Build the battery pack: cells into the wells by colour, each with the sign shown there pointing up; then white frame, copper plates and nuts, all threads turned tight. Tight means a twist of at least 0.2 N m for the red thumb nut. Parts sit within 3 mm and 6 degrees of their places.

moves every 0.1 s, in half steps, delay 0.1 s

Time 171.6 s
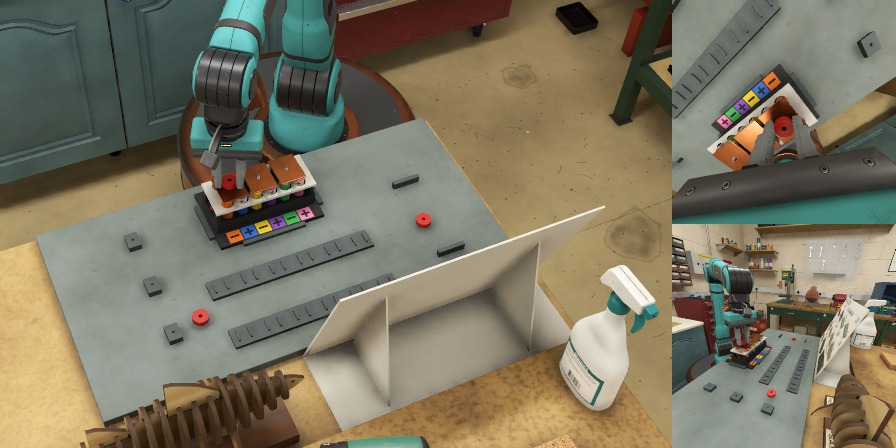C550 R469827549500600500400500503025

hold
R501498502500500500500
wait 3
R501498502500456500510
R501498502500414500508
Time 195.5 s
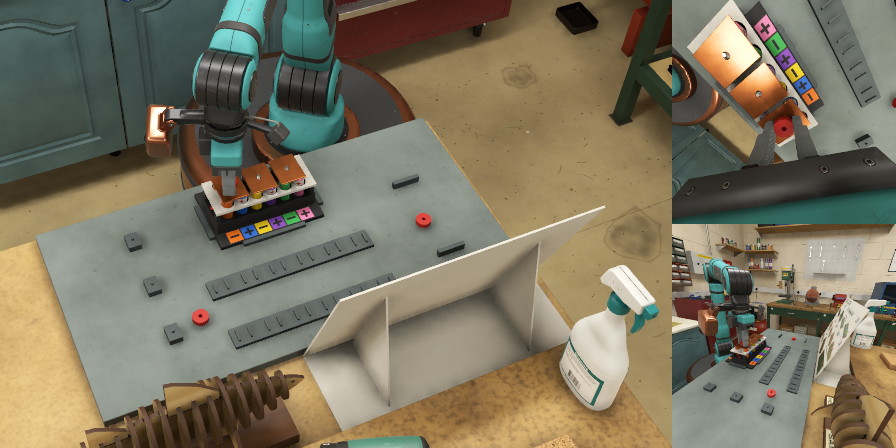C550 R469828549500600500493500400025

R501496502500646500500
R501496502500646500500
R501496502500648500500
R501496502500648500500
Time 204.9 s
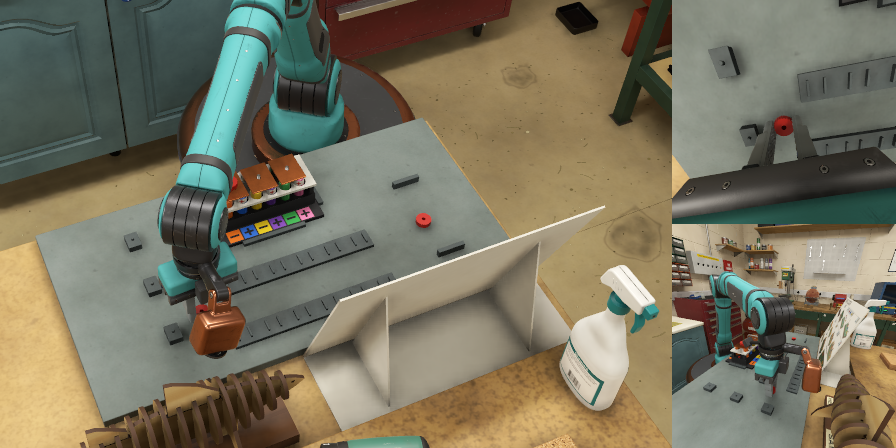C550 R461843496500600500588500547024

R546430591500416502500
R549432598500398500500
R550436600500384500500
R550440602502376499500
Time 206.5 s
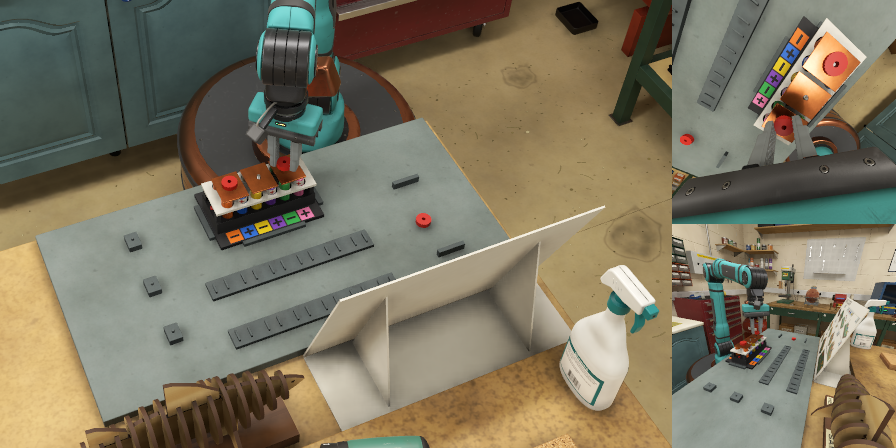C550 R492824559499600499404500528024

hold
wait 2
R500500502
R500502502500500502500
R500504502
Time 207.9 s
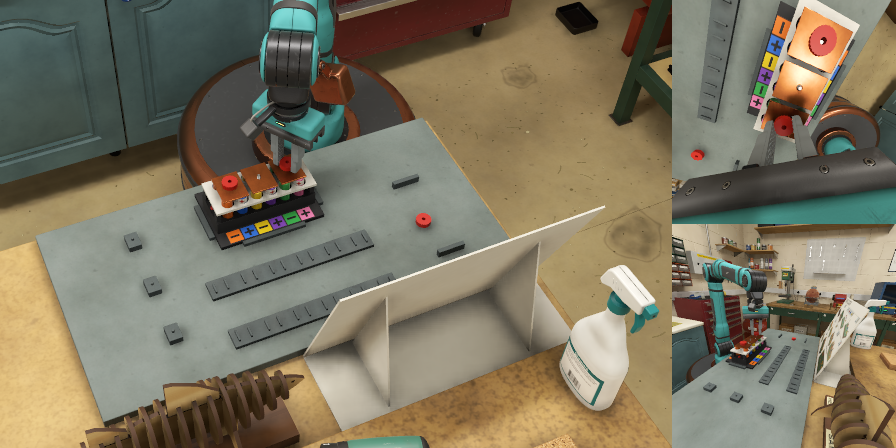C550 R493827560500600500418500558024

R500500502500644500500
R500500502498644500500
R501500502498644500500
R501500502498646500500
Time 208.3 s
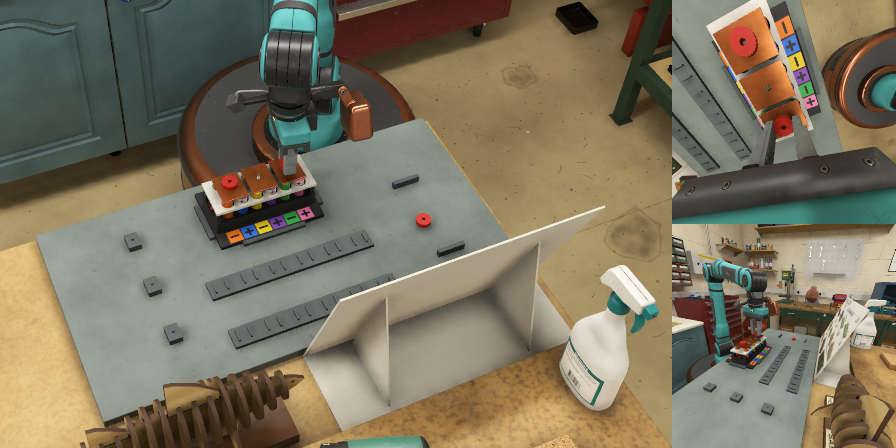C550 R493827560499600500484500599024

R501500502498646500500
R501500502498646500500
R500500502498644500500
R500500502498644500500
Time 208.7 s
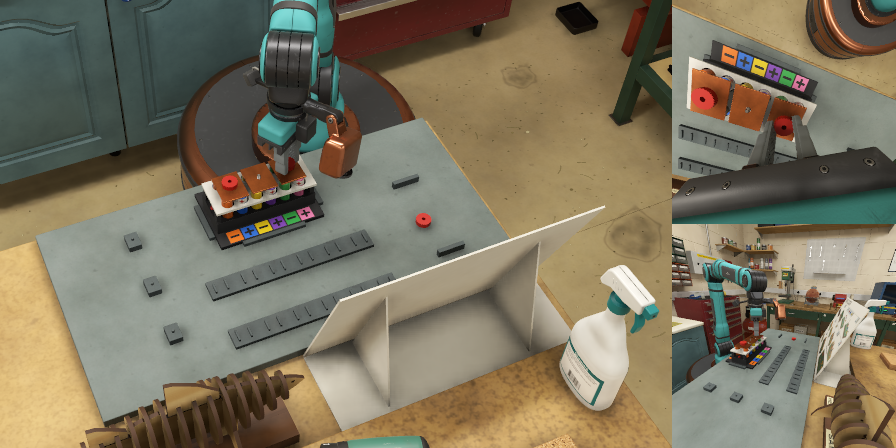C550 R493827560500600500561500579024

R500500502498644500500
R501500502500644500500
R501500502500644500500
R501500502500646500500
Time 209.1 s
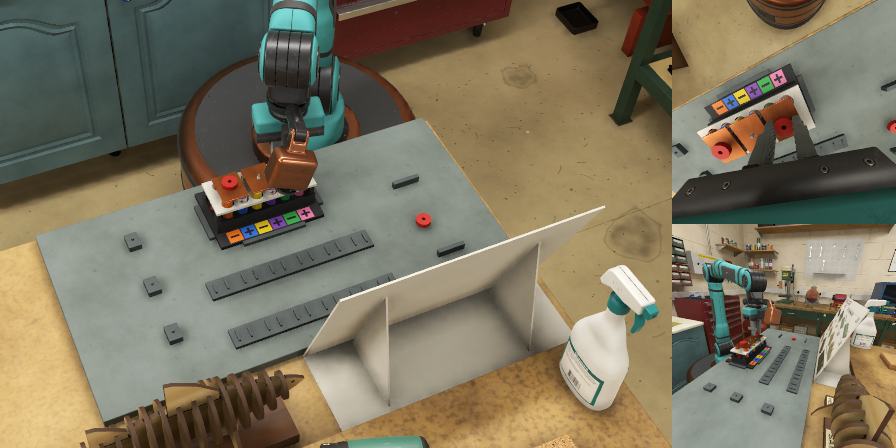C550 R493827560500600500599500512024

R501500502500646500500
R501500502500646500500
R501500502500644500500
R501500502500644500500
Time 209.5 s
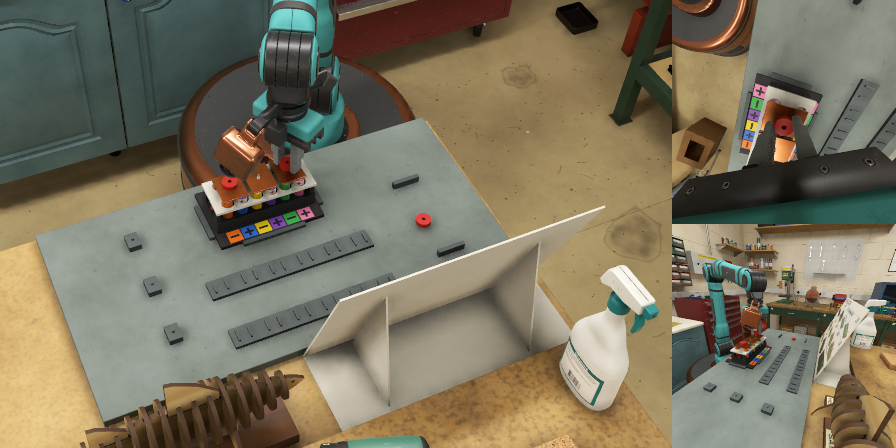C550 R493827560500600500577500436024

R501500502500644500500
R501500502500644500500
R500500502500644500500
R500500502500644500500
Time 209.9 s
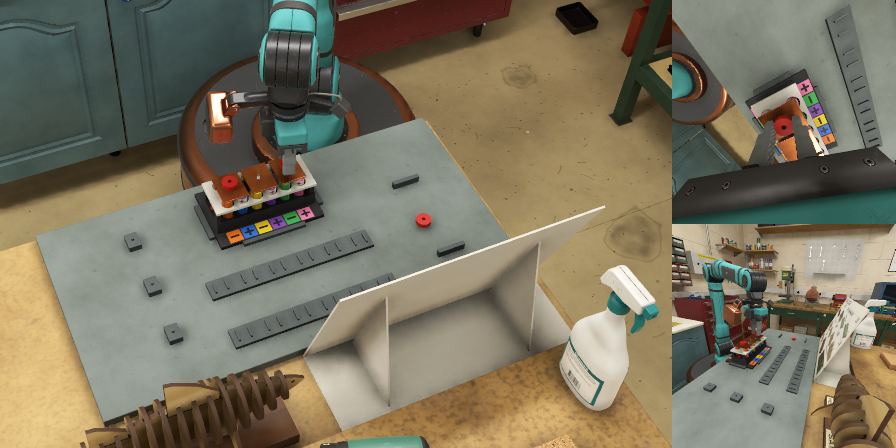C550 R493827560500600500507500400024

R501500502500646500500
R501502502500646500500
R501502502500646500500
R501502502500644500500
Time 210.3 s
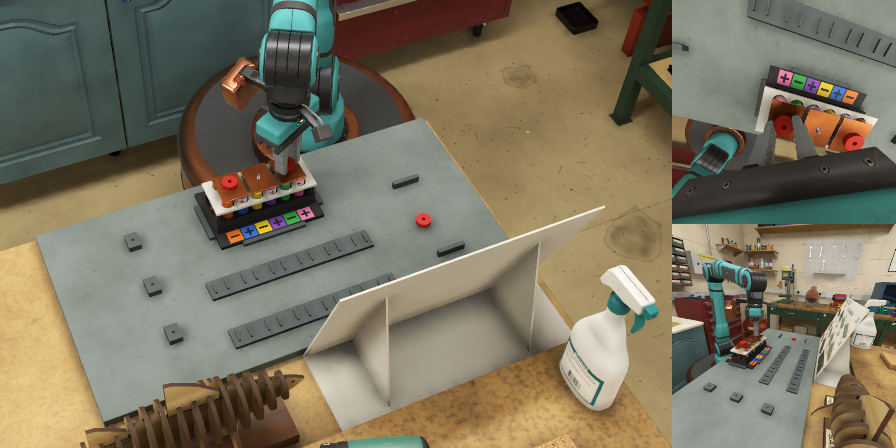C550 R493827560500600500433500426024

R501502502500616500500
R500500502500572500500
R500500502500532500500
hold
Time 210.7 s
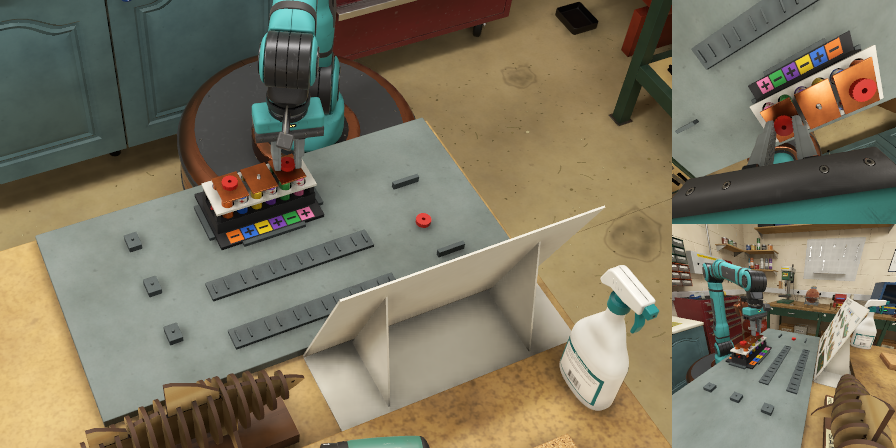C550 R493827560500600500402500481024

hold
hold
R501502502500454502510
R500502502500410502509
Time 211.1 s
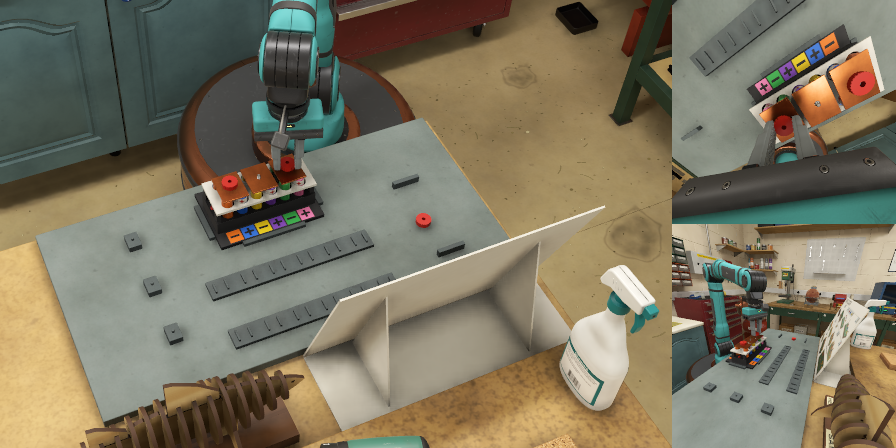C550 R493827560500600500401500489024

R500502502500370502500
R500498502500358500500
R501498502500354500500
R501498502500354500500
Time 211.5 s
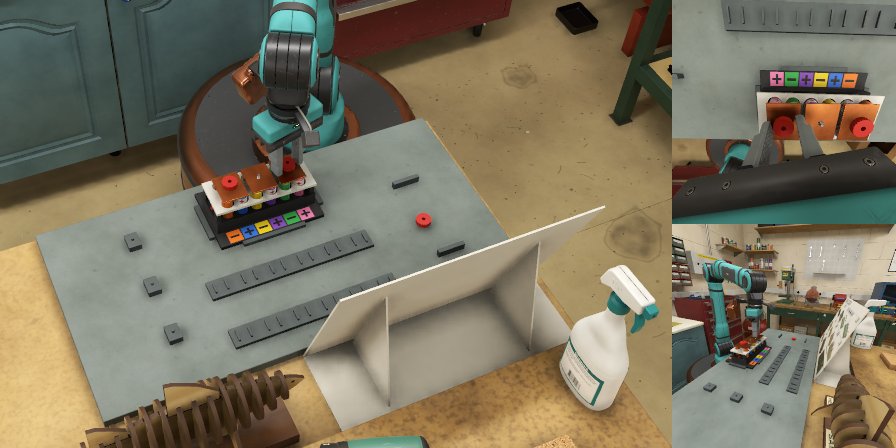C550 R492827560500600500429500429033

R501498502500354500500
R501498502500354500500
R500496502500354500500
R500496502500354502500
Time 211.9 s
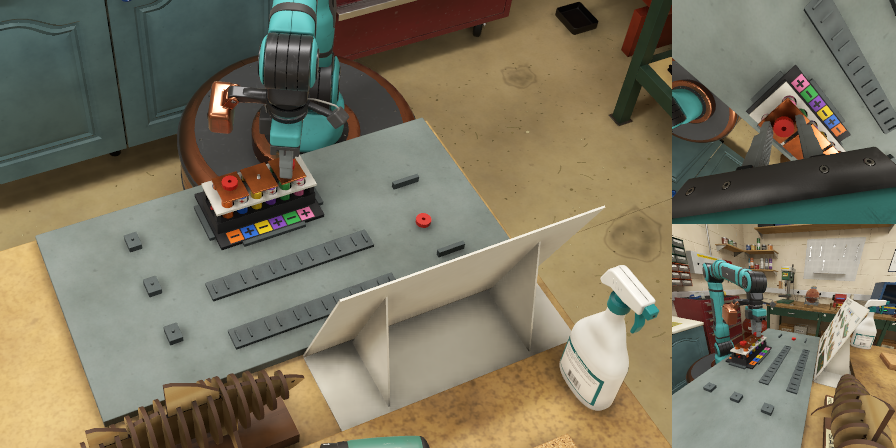C550 R493827560500600500503500400033

R500496502498354501500
R501498502498354500500
R501498502500354500500
R501498502500354500500
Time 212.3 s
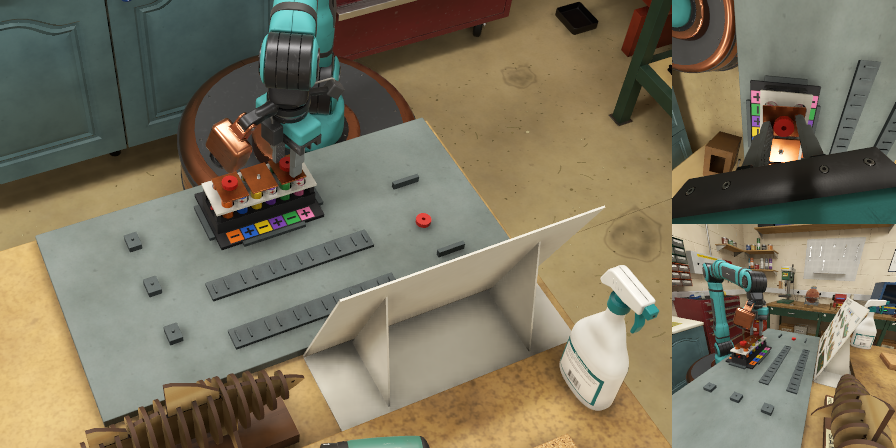C550 R493827560500600500575500434033

R501498502500354500500
R500498502500354500500
R500498502500354500500
R500498502500354500500
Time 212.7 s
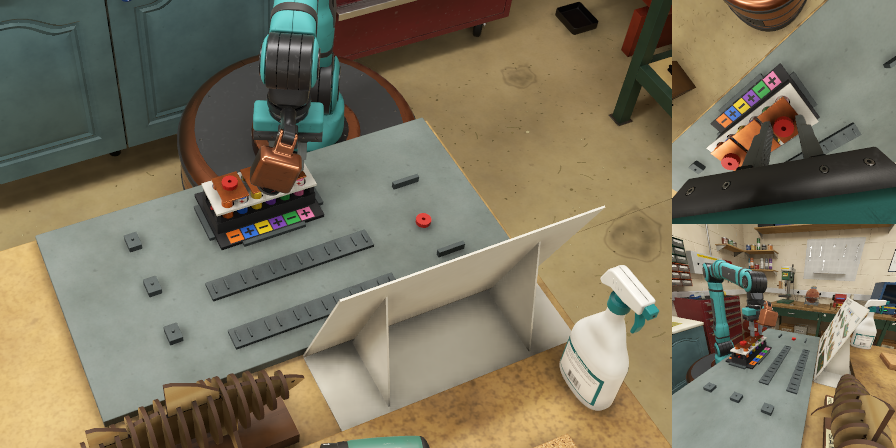C550 R493827560499600500600501510033

R501498502500354500500
R501496502500354500500
R501496502500354500500
R500498502500354500500
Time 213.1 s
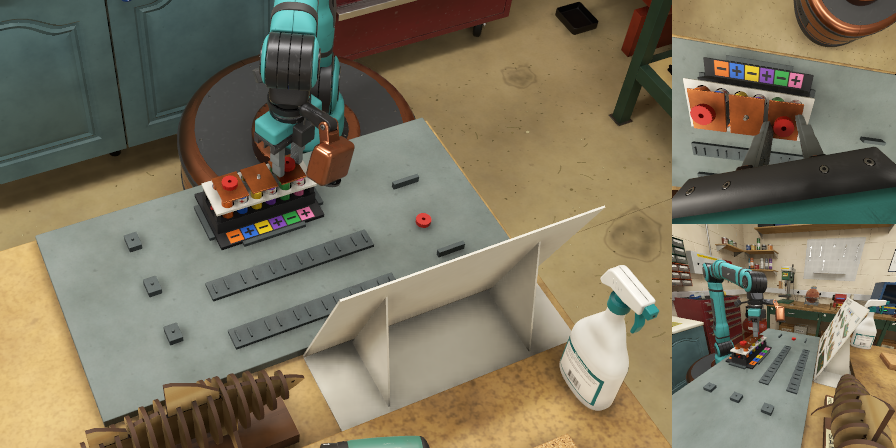C550 R493827560499600500561501579033

R500498502500354500500
R500498502502354500500
R500498502502354500500
R501498502502354500467
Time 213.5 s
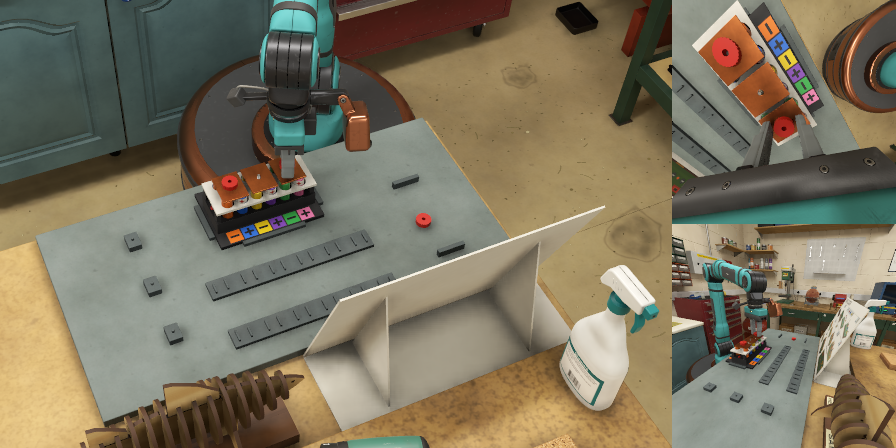C550 R493827560499600499484501599033

R501498502500410500500
R501498502500498500500
R501498502500582500500
R501498502500628500500
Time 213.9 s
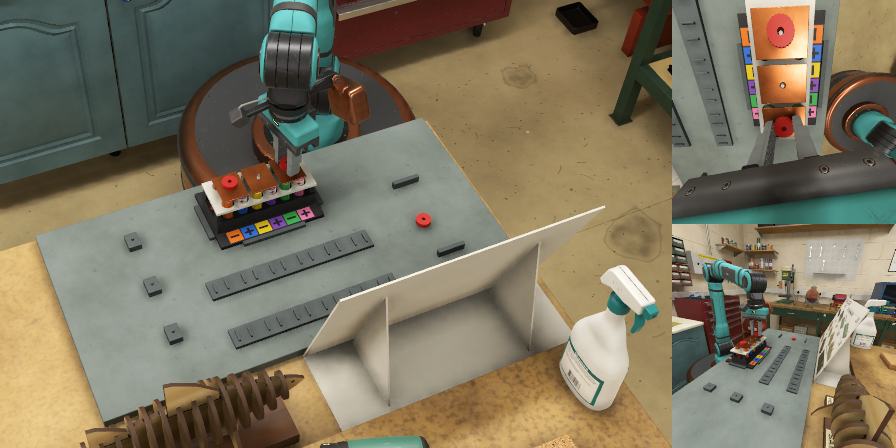C550 R493827560500600500446500584024

R501498502500642500500
R501498502500646500500
R501498502498646500500
R501498502498646500500
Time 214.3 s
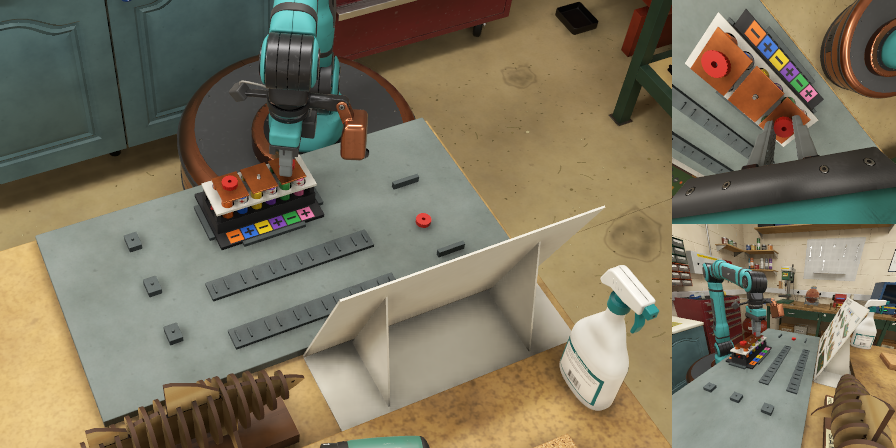C550 R493827560499600500521500598024

R501498502498646500500
R501498502498646500500
R500498502498646500500
R500498502498646500500
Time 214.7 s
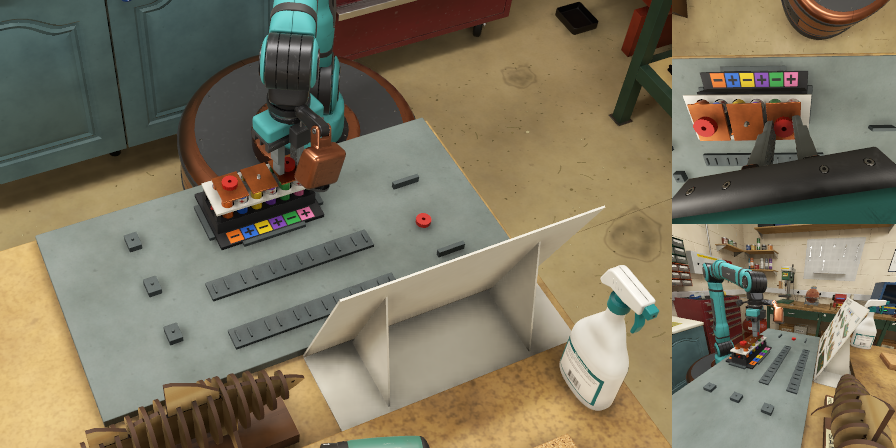C550 R493828560500600500585500552024

R500498502498646500500
R500498502498646500500
R500498502500646500500
R500498502500646500500
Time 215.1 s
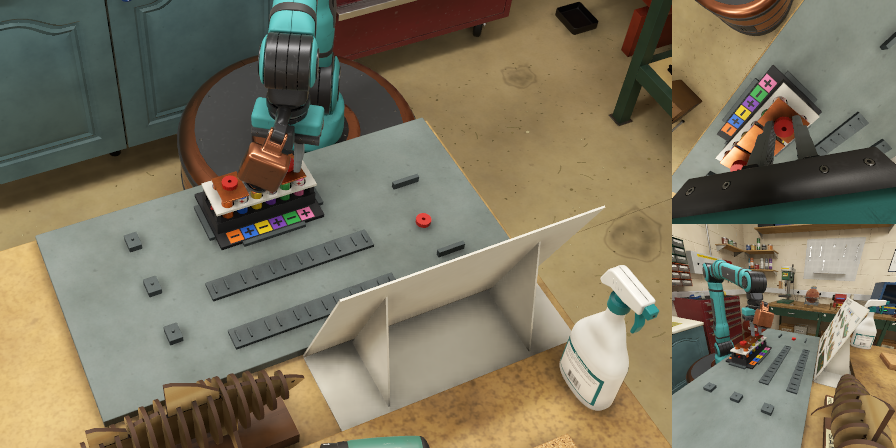C550 R493828560500600500596500473024

R500498502500646500500
R500498502500648500500
R500498502500648500500
R500498502500646500500
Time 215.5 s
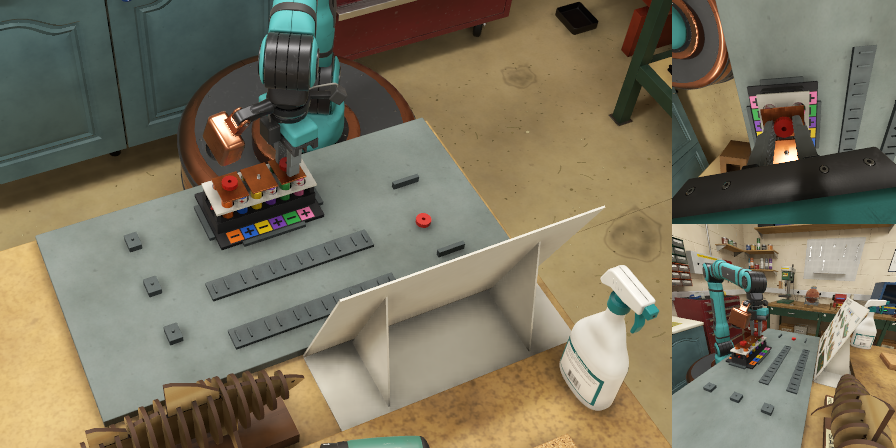C550 R493828560500600500546500411024

R500498502500646500500
R500498502500646500500
R500498502500646500500
R500498502500646500500
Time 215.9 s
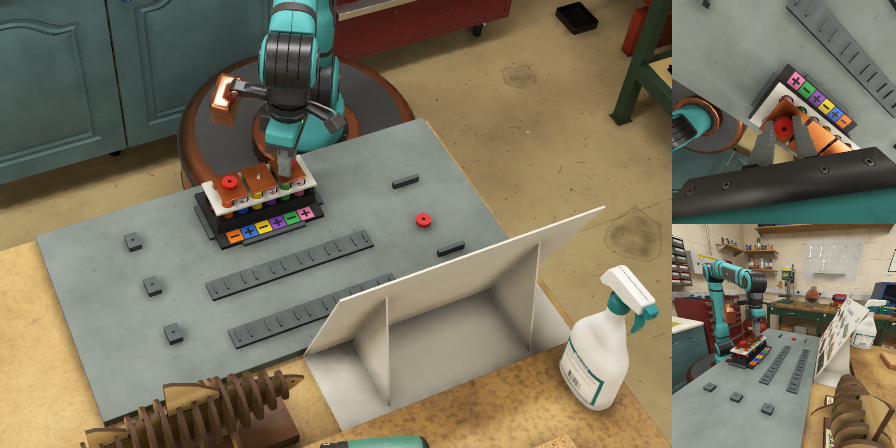C550 R493828560500600500467500406024

R500498502500646500500
R500498502500646500500
R500498502500632500500
R500498502500592500500
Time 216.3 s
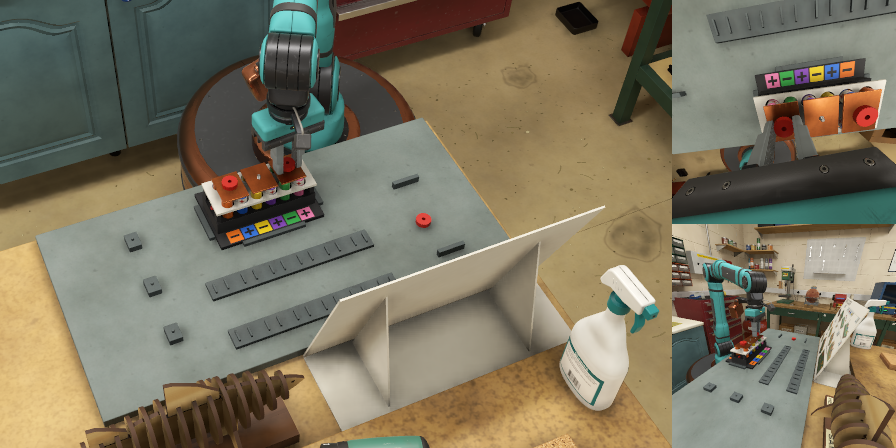C550 R493828560500600500409500459024

hold
hold
R500498502500504500500
hold
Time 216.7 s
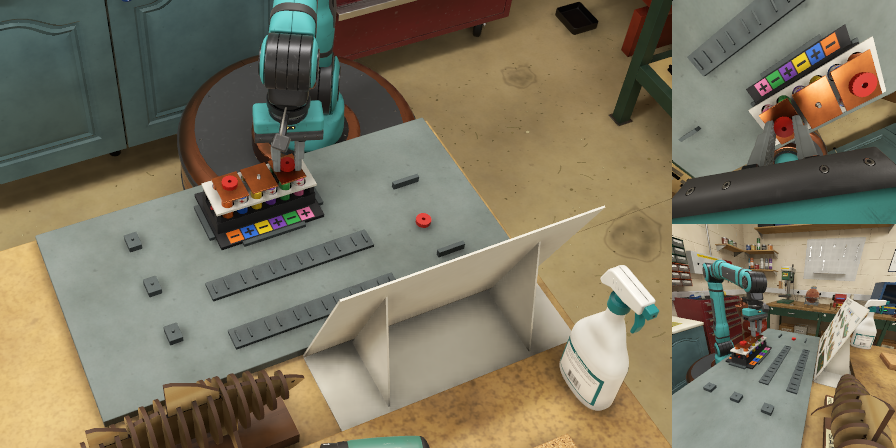C550 R493828560500600500401500488024

hold
R500498502500456500510
R500498502500410500508
R501498502500370500500
R501496502500358500500
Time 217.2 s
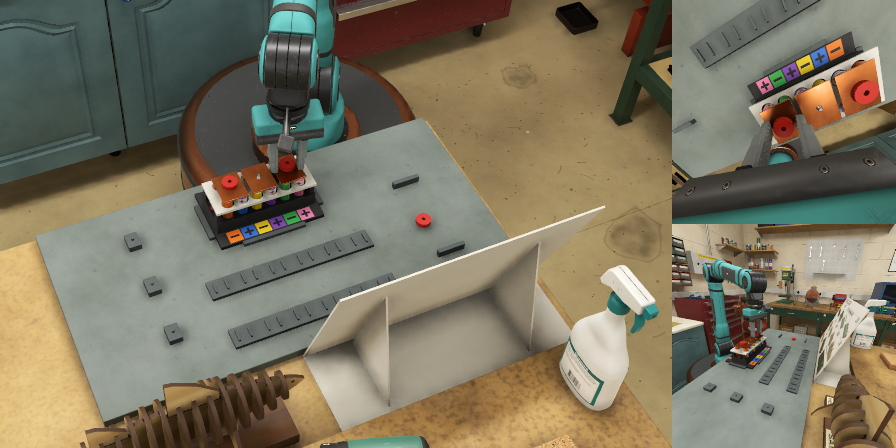C550 R492828560500600500404500471032

R501496502500354500500
R501498502500354502500
R501498502500354502500
R501498502500354502500
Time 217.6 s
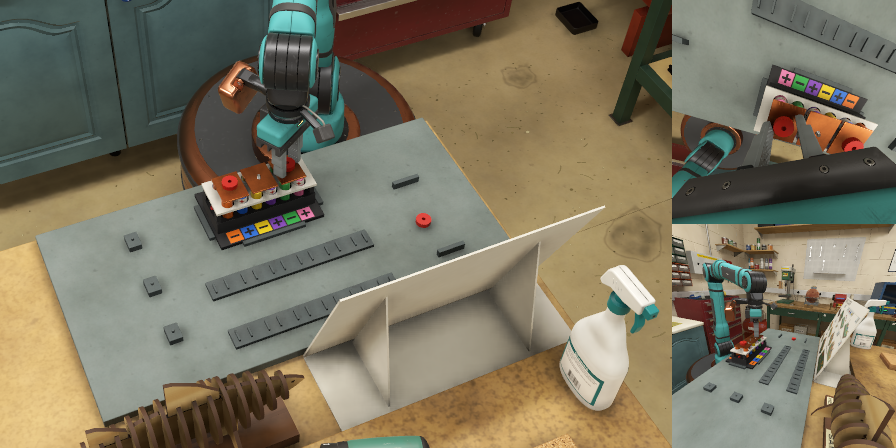C550 R493828560500600500454500411032

R500496502500354500500
R500498502500354500500
R500498502500354500500
R501498502500354500500
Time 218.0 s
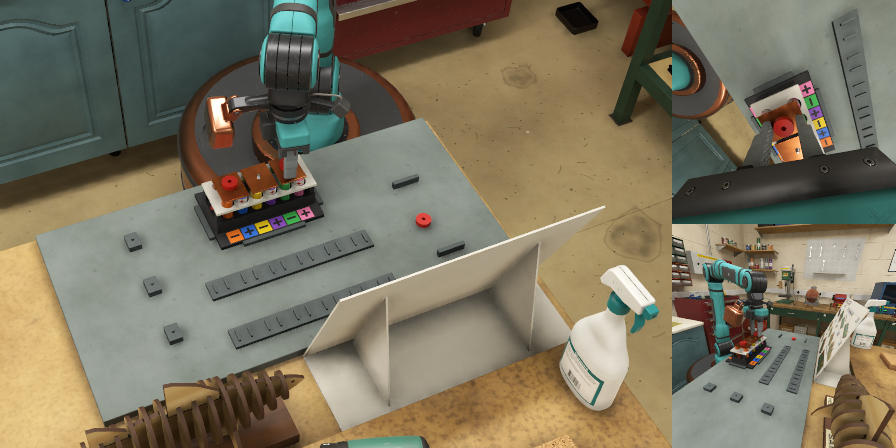C550 R493828560500600500524500403032

R501498502500354500500
R501498502500354500500
R500498502498354500500
R500496502500354500500
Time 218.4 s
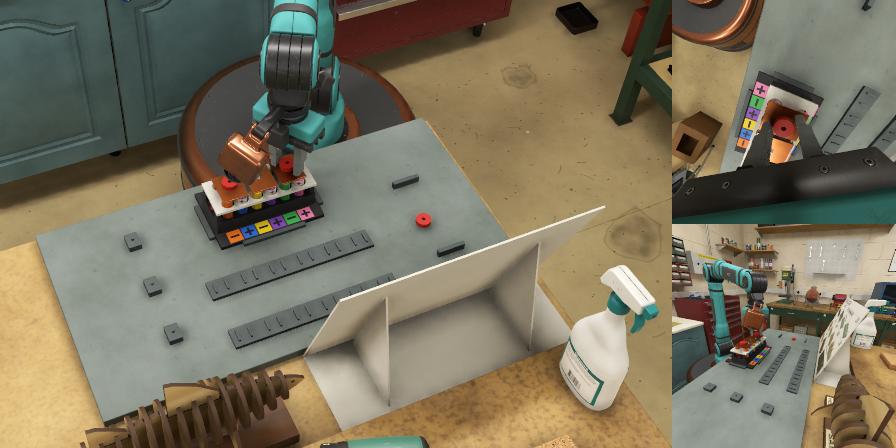C550 R493828560499600500592501460032

R500496502500354500500
R501498502500354500500
R501498502500354498500
R501498502500354498500
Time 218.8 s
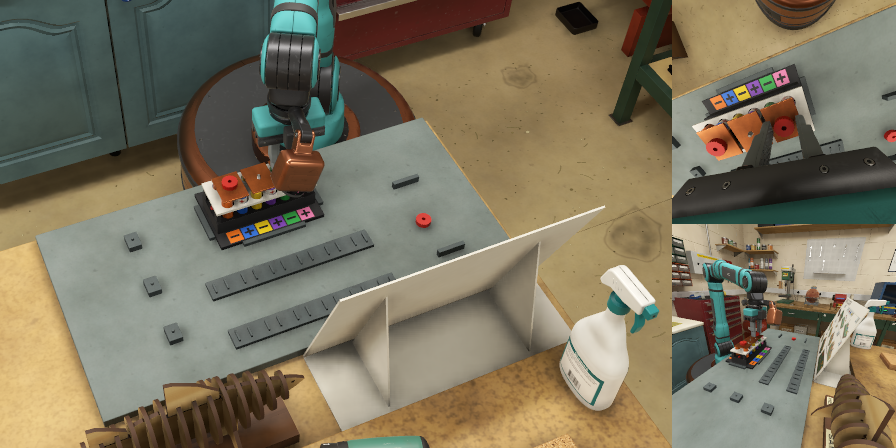C550 R493828560499600500592501539032

R500498502500354500500
R500498502500354500500
R500498502500354500500
R500496502502354500500
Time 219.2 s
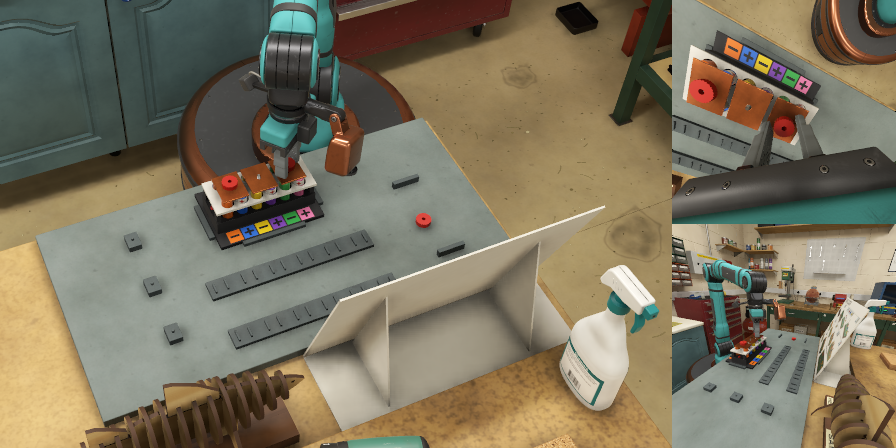C550 R493828560500600499534501594032

R500498502502354500500
R501498502500354500468
R501498502500410500500
R501498502500498500500
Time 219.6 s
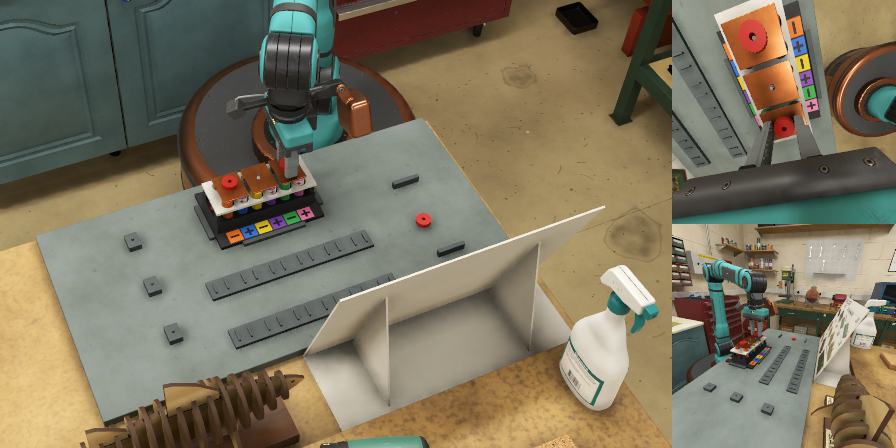C550 R493828560500600500464500593029

R501498502500582500500
R501498502500628500500
R501498502500642500500
R501498502500644500500
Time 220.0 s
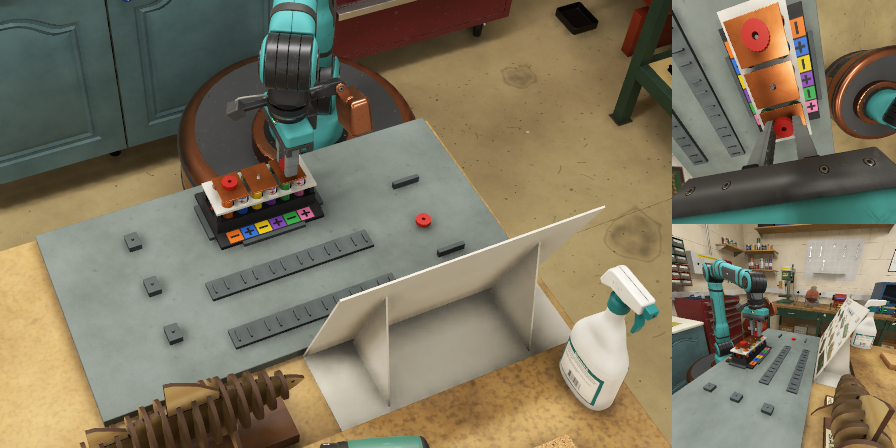C550 R493828560500600500471500596024

R501498502500646500500
R501498502500646500500
R501498502498646500500
R501498502498646500500
